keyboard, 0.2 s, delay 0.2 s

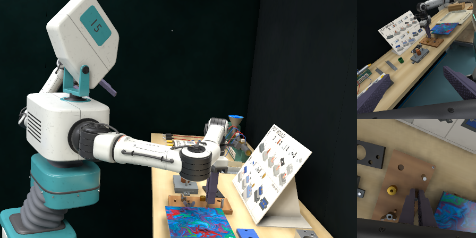R 157 548 1375, 0 100 0, 29 0 -96, 8. L -311 294 1827, 77 48 -43, -57 22 -79, 128. Base. Camera 1493, 2 19 98, 100 -8 0

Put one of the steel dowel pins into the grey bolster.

R> a4 r26 w16 x8
